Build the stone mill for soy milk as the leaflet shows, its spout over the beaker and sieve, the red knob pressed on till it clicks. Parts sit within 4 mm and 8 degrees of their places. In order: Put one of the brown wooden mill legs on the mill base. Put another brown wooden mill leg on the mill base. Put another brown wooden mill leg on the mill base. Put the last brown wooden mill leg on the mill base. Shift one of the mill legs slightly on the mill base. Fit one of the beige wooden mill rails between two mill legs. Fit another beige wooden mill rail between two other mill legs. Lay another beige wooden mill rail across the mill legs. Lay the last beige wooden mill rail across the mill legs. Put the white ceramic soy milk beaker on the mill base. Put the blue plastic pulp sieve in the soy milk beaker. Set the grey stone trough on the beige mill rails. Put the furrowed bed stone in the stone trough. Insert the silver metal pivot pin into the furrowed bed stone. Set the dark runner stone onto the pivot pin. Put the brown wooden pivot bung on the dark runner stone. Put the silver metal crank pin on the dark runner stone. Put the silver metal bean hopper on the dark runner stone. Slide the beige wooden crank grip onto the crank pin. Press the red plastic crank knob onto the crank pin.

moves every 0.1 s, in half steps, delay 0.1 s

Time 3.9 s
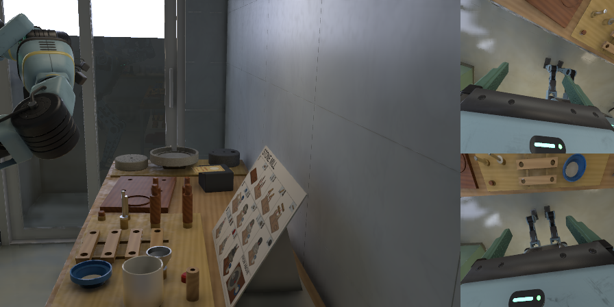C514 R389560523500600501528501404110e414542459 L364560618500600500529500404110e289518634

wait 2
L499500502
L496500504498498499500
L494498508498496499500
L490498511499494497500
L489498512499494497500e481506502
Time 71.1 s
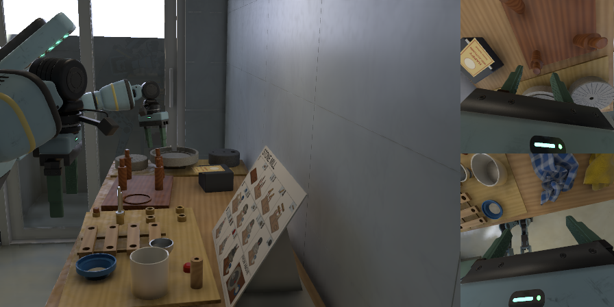C514 R427572441500600500512500401110e396552380 L430606683513599489413516547056e356563656

L509552492
L506552493
L506550493
L504540495
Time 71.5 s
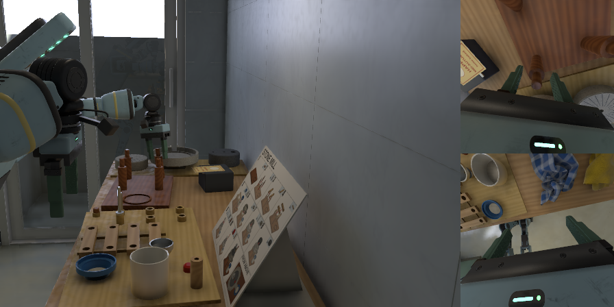C514 R427572441500600500512500401110e396552380 L432617682513599489413517546056e355566656

L504528495
hold
L500504500
L500500500500500500460
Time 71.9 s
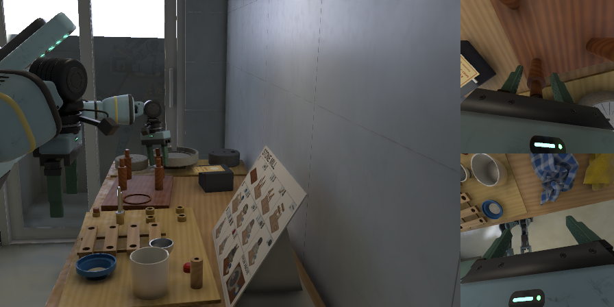C514 R427572441500600500512500401110e396552380 L432622681513599489413517546056e356568656

L500500500500500500460
L500500500500500500460
L500500500500500500460
hold
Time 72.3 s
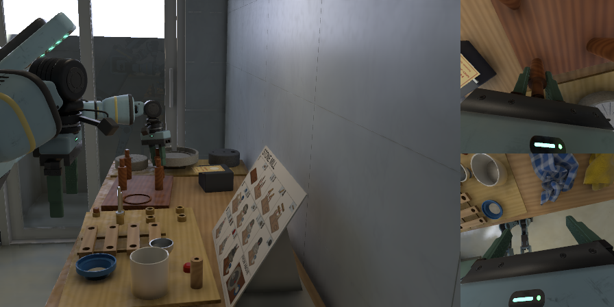C514 R427572441500600500512500401110e396552380 L433622681513598489413517546029e356568656

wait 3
L500500500501500502500
L502500499504500507500
L505500497507500511500
L505500497509500511500
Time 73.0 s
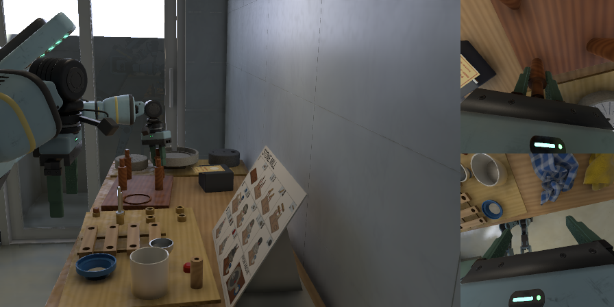C514 R427572441500600500512500401110e396552380 L433622681511599489413515546029e357568655

L505498497509500511500
L505498497509500513500e523488492
L505500497507500511500
L504502499506500508500
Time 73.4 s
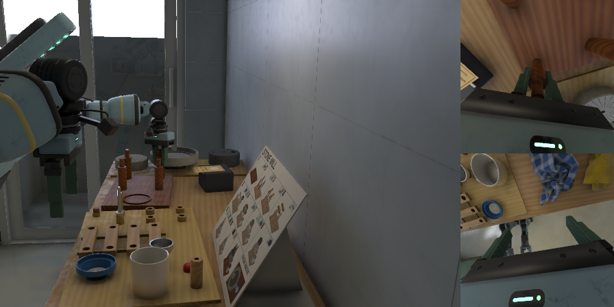C514 R427572441500600500512500401110e396552380 L434622680502600495412504547029e362567654

L502504501
L502508501
L500508500
hold
